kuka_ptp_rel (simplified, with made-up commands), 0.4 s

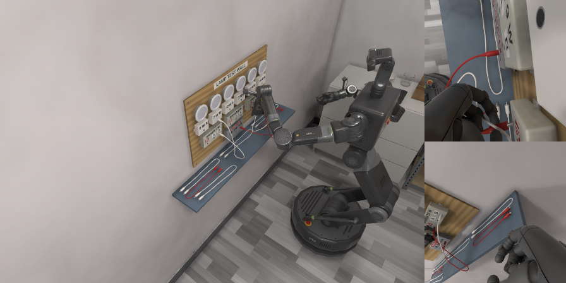R joints -27 34 22 130 98 -52 48, 316 -203 1007, 7 100 -6, 94 -8 -33, 9, tips 17 30 106, 18 64 107, 6 44 74, -10 41 66, -22 39 60. L joints 72 37 -51 85 69 -95 159, 593 185 1065, 50 -65 -57, 19 -56 81, 0, tips 17 -36 107, 21 -56 109, 6 -45 63, -10 -43 56, -22 -42 50. Torso joints 330. Base. Camera -178 1452 2149, 49 -54 -68, -77 -64 -5

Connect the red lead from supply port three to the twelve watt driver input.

L: PTP_REL {A1 -0.29, A2 0.74, A3 0.16, A4 1.64, A5 -1.68, A6 0.62, A7 2.53}
L: SET_thumb({thumb_x 0.6, thumb_y -4.6, thumb_z -3.4})
L: SET_index({index_x 0.4, index_y 4.1, index_z -3.7})
